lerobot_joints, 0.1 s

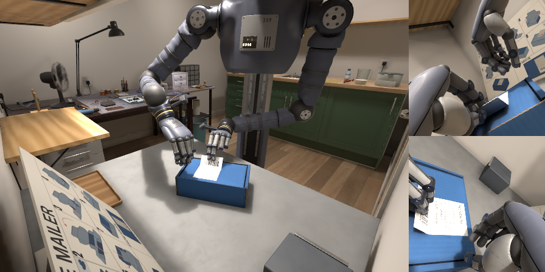R joints 8 47 -31 113 64 -54 -32, 412 -166 122, 4 8 -100, 44 89 9, 15, tips 15 32 125, 21 62 126, 4 62 125, -12 63 122, -27 65 110. L joints -7 -2 -74 79 83 78 -80, 331 -99 95, 77 5 -64, -64 -4 -77, 0, tips 14 -42 123, 23 -53 125, 6 -54 125, -10 -43 56, -22 -42 50. Torso joints 843. Base. Camera 932 77 440, -87 -30 -39, -32 95 0
{"right_j1.pos": 7.6, "right_j2.pos": 46.9, "right_j3.pos": -31.2, "right_j4.pos": 113.1, "right_j5.pos": 64.3, "right_j6.pos": -54.4, "right_j7.pos": -32.4, "right_grip.pos": 15, "right_thumb_x.pos": 14.7, "right_thumb_y.pos": 32.0, "right_thumb_z.pos": 124.6, "right_index_x.pos": 20.8, "right_index_y.pos": 61.5, "right_index_z.pos": 125.6, "right_middle_x.pos": 3.8, "right_middle_y.pos": 61.9, "right_middle_z.pos": 125.2, "right_ring_x.pos": -12.1, "right_ring_y.pos": 62.8, "right_ring_z.pos": 121.6, "right_little_x.pos": -27.2, "right_little_y.pos": 64.5, "right_little_z.pos": 109.5, "left_j1.pos": -6.8, "left_j2.pos": -1.9, "left_j3.pos": -73.5, "left_j4.pos": 79.4, "left_j5.pos": 83.2, "left_j6.pos": 77.8, "left_j7.pos": -79.7, "left_grip.pos": 0, "left_thumb_x.pos": 14.1, "left_thumb_y.pos": -42.4, "left_thumb_z.pos": 123.4, "left_index_x.pos": 22.7, "left_index_y.pos": -53.3, "left_index_z.pos": 124.6, "left_middle_x.pos": 6.0, "left_middle_y.pos": -53.6, "left_middle_z.pos": 124.7, "left_ring_x.pos": -10.3, "left_ring_y.pos": -43.1, "left_ring_z.pos": 55.5, "left_little_x.pos": -22.3, "left_little_y.pos": -41.6, "left_little_z.pos": 50.5, "t1.pos": 842.8, "forward.pos": 0.0, "left.pos": 0.0, "turn_left.pos": 0.0}

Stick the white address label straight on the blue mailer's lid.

{"right_j1.pos": 8.8, "right_j2.pos": 42.2, "right_j3.pos": -34.3, "right_j4.pos": 113.3, "right_j5.pos": 57.9, "right_j6.pos": -55.4, "right_j7.pos": -28.3, "right_grip.pos": 16, "right_thumb_x.pos": 14.8, "right_thumb_y.pos": 31.7, "right_thumb_z.pos": 124.7, "right_index_x.pos": 20.8, "right_index_y.pos": 61.7, "right_index_z.pos": 125.9, "right_middle_x.pos": 3.8, "right_middle_y.pos": 62.1, "right_middle_z.pos": 125.3, "right_ring_x.pos": -12.2, "right_ring_y.pos": 63.2, "right_ring_z.pos": 121.7, "right_little_x.pos": -27.1, "right_little_y.pos": 64.5, "right_little_z.pos": 109.5, "left_j1.pos": -6.8, "left_j2.pos": -1.9, "left_j3.pos": -73.5, "left_j4.pos": 79.4, "left_j5.pos": 83.2, "left_j6.pos": 77.8, "left_j7.pos": -79.6, "left_grip.pos": 0, "left_thumb_x.pos": 14.5, "left_thumb_y.pos": -52.5, "left_thumb_z.pos": 119.5, "left_index_x.pos": 22.1, "left_index_y.pos": -48.0, "left_index_z.pos": 122.6, "left_middle_x.pos": 5.6, "left_middle_y.pos": -48.8, "left_middle_z.pos": 122.1, "left_ring_x.pos": -10.7, "left_ring_y.pos": -42.5, "left_ring_z.pos": 56.0, "left_little_x.pos": -21.7, "left_little_y.pos": -41.6, "left_little_z.pos": 50.9, "t1.pos": 842.8, "forward.pos": -0.1, "left.pos": 0.0, "turn_left.pos": 0.0}
